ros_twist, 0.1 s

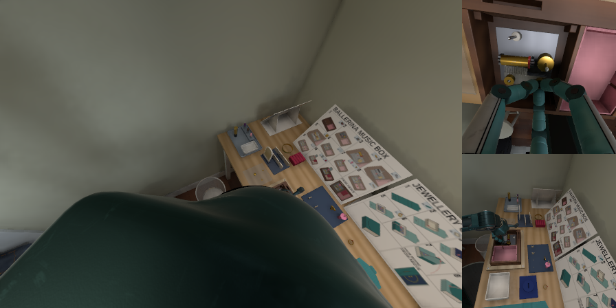R 311 -108 830, 0 0 -100, -88 -48 0, 5, tips 0 -10 152, 10 6 153, -9 5 153. Base. Camera 88 30 1607, 43 22 -88, 45 -89 0

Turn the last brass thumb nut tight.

twist: {linear: {x: -0.003, y: -0.007, z: -0.032}, angular: {x: -0.04, y: 0.03, z: -0.29}}
gripper: {position: 0.004}
thumb: {thumb_x: 0.000, thumb_y: 0.000, thumb_z: 0.000}
index: {index_x: 0.000, index_y: 0.000, index_z: 0.000}
middle: {middle_x: 0.000, middle_y: 0.000, middle_z: 0.000}
cmd_vel: {linear: {x: 0.000, y: 0.000}, angular: {z: 0.00}}
